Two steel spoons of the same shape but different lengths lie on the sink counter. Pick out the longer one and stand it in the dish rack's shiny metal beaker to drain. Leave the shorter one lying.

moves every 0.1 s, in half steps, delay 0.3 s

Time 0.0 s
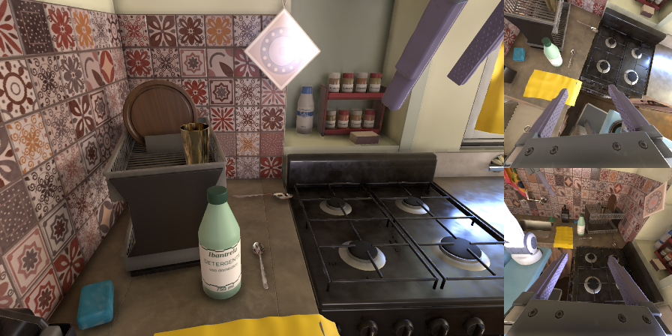C524 R660504372411546506505497600080e704466297 L546512324494586551589481542080e622467298

hold
L500504507503500500500
L498512516506500499500
L497528535510500497500
L494544552515500496460
L491560576520498493460
L490572594524498491460
L488578610524498488476
L489582619522496487500
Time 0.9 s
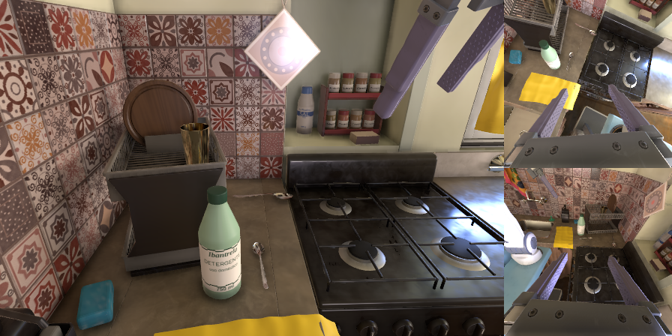C524 R660504372411546506505497600080e704466297 L546515328495583555589478541079e622467297

L490582622520494487500
L490584624516494489500
L488584623513492490500
L486584626509490492500
L485582628508488493500
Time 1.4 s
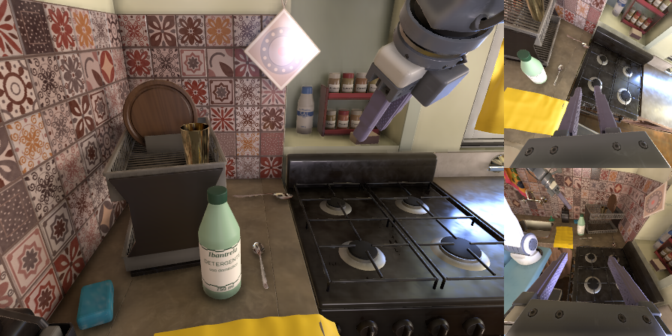C524 R660504372411546506505497600080e704466297 L543530350501574567586465538024e613466296

L485584631504488495500
L484584633501486498500
L483586634497484500500
L480586637495480504500
L479588639495478506500
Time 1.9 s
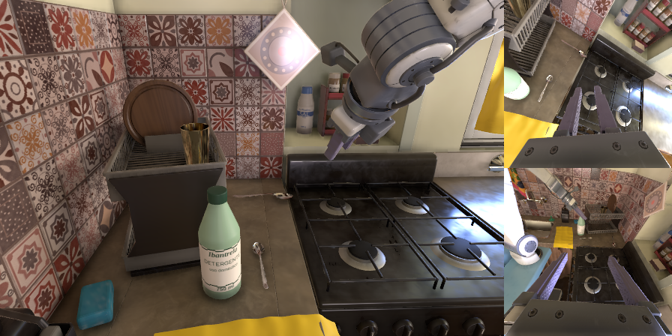C524 R660504372411546506505497600080e704466297 L541547375501570572581457541024e598467302

L478588641493474510500
L477588642492472511500
L474590643491468516500
L471590643491464516500
L470592642490458517500
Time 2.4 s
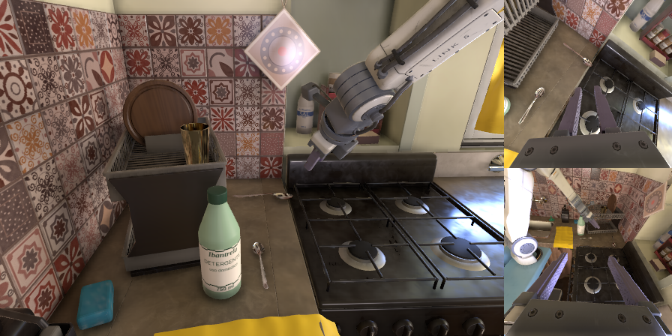C524 R660504372411546506505497600080e704466297 L537565402490572569576460552024e585473319

L465592641491452518500
L463590634493446520500
L460588627494438518500
L463582604496436515500
L466574579497438510500
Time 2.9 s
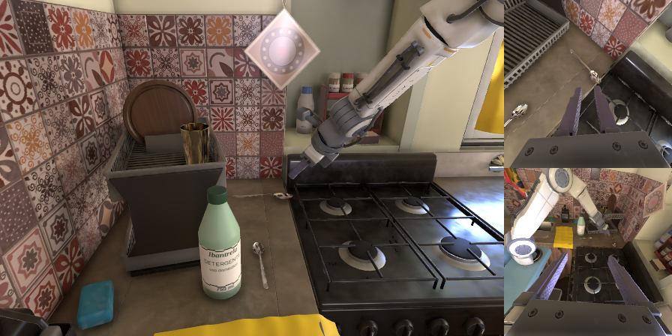C524 R660504372411546506505497600080e704466297 L531583429467574558563472572024e581488345

L473558550500448507500
L480540530500460503500
L489526514502474501500
hold
hold
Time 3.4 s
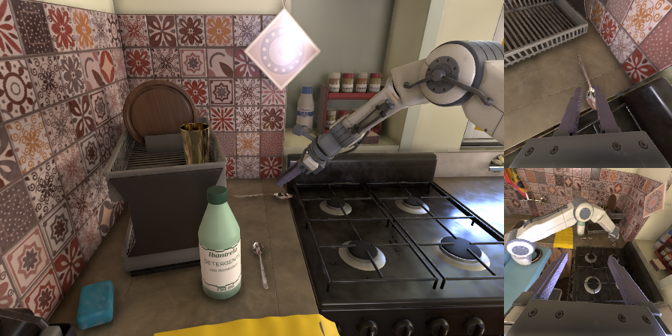C524 R660504372411546506505497600080e704466297 L524599449441572536532480593024e583515368

hold
hold
L497500500
L492508504
L482518507
L472534511
